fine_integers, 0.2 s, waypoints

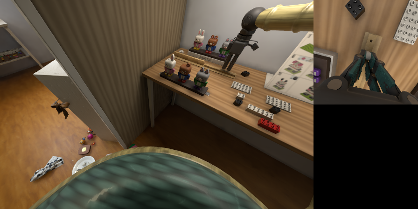R 825 -253 810, 0 -1 -100, -92 40 -1, 11. Base. Head 15 50. Camera 124 20 1157, 62 17 -77, 26 -97 0
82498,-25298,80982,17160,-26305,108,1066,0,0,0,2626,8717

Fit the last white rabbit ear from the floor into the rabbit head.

82500,-25247,81538,17074,-26299,119,0,12,0,-10,2749,8721
